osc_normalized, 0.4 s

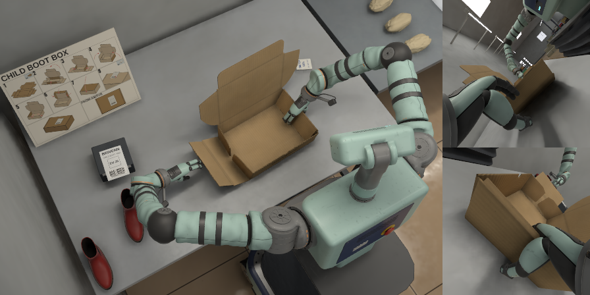R 468 -143 17, 0 -6 -100, -6 100 -6, 47, tips 12 9 104, 18 69 105, 3 69 105. L 436 306 83, 4 -57 -82, -6 82 -57, 48, tips 12 -9 104, 18 -69 105, 4 -70 105. Base. Camera -154 592 1696, 35 -23 -91, -49 -87 3

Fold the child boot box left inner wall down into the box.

[0.001, -0.002, -0.001, 0.000, 0.000, 0.000, -0.17, 0.000, 0.000, 0.000, -0.006, 0.002, 0.005, 0.000, 0.000, 0.000, 0.029, -0.457, 0.013, -0.033, 0.000, -0.002, -0.17, 0.000, 0.000, 0.000, 0.000, 0.000, 0.000, 0.000, 0.000, 0.000, 0.000, 0.000, 0.000]
